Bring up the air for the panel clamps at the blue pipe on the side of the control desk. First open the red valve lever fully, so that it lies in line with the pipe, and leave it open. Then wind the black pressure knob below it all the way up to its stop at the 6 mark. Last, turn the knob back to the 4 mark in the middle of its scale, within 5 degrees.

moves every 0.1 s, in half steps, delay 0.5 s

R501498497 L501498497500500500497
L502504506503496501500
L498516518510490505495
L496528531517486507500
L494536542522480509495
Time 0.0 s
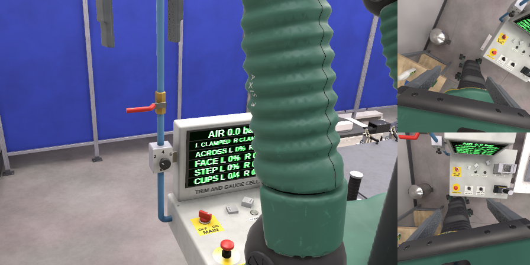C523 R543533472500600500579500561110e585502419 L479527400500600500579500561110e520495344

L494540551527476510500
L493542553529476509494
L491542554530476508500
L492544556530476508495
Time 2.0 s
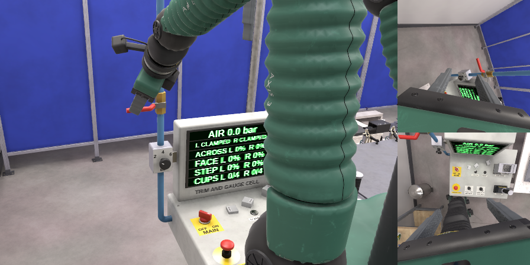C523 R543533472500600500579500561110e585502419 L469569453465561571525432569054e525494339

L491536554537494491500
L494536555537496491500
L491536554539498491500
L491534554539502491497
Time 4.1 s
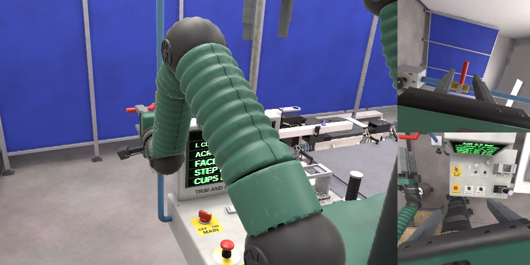C523 R543533473500600500579500561110e585502419 L463592490464500593500400501045e501525386

L492494530502502499496
L488494544
L486494550500500500500
L485496548
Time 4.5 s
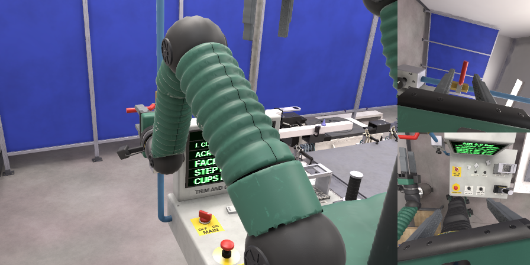C523 R543533473500600500579500561110e585502419 L463592490464500593500400501045e501525385

L487496541
L489496529
L494496519
hold
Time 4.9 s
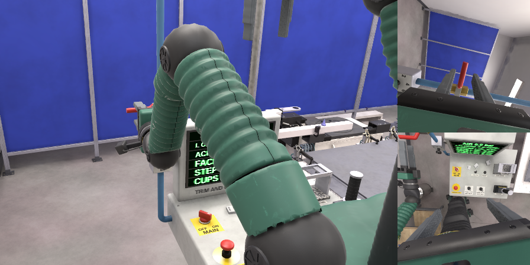C523 R543533473500600500579500561110e585502419 L460591498465500594500400500041e500529388

L500496500
hold
L501496497500500500460
hold
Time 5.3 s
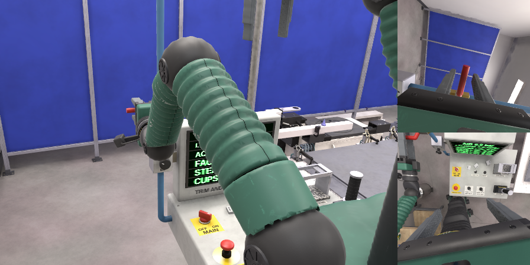C523 R543533473500600500579500561110e585502419 L457591506465500594500400500041e499534391

hold
hold
hold
hold
hold
